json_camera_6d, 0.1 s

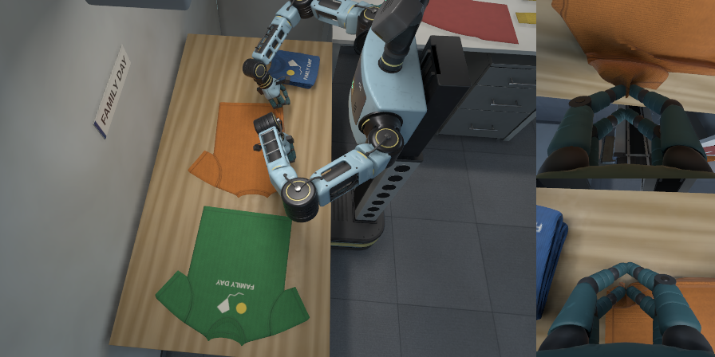R 64 -314 1483, 52 39 76, -3 90 -44, 0, tips 19 -3 131, 19 6 132, -19 8 129, -19 -8 129. L 76 -81 1315, 36 38 85, -8 -90 44, 0, tips 19 9 129, 19 -6 128, -19 -5 127, -19 4 127. Base. Camera 2039, 0 -44 -90
{"right": {"position": [0.064, -0.314, 1.483], "rotation": [0.856, -0.203, -0.476, -0.028, 0.900, -0.435], "gripper": 0.000, "thumb": [0.019, -0.003, 0.131], "index": [0.019, 0.006, 0.132], "middle": [-0.019, 0.008, 0.129], "ring": [-0.019, -0.008, 0.129]}, "left": {"position": [0.076, -0.081, 1.315], "rotation": [-0.929, 0.226, 0.294, -0.079, -0.895, 0.438], "gripper": 0.000, "thumb": [0.019, 0.009, 0.129], "index": [0.019, -0.006, 0.128], "middle": [-0.019, -0.005, 0.127], "ring": [-0.019, 0.004, 0.127]}, "base": [0.000, 0.000, 0.000]}

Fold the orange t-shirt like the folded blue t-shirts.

{"right": {"position": [0.051, -0.315, 1.484], "rotation": [0.817, -0.230, -0.529, -0.028, 0.901, -0.434], "gripper": 0.000, "thumb": [0.019, 0.021, 0.114], "index": [0.019, -0.032, 0.102], "middle": [-0.019, -0.023, 0.108], "ring": [-0.019, 0.024, 0.107]}, "left": {"position": [0.050, -0.079, 1.316], "rotation": [-0.911, 0.191, 0.367, -0.011, -0.897, 0.441], "gripper": 0.000, "thumb": [0.019, -0.011, 0.117], "index": [0.019, 0.022, 0.109], "middle": [-0.019, 0.022, 0.108], "ring": [-0.019, -0.021, 0.109]}, "base": [0.000, 0.000, 0.000]}
